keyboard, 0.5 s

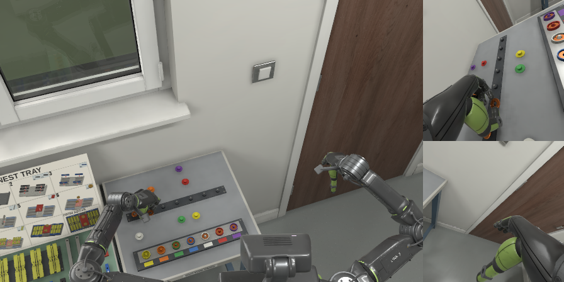R 414 1368 932, 0 100 0, -8 0 100, 96, tips 15 -12 123, 21 106 124, 4 106 125, -13 107 122, -28 104 102. L -227 1572 902, 0 100 -1, -63 0 -78, 9, tips 18 -29 107, 18 -62 108, 7 -44 69, -10 -40 61, -22 -40 55. Base. Camera 2406, 0 78 62, 100 0 0

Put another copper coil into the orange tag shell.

R> s1 L> d38 r3 s109 i1 e12 x9 middle 0 0 -3 ring 0 -1 -1 little 0 0 -1
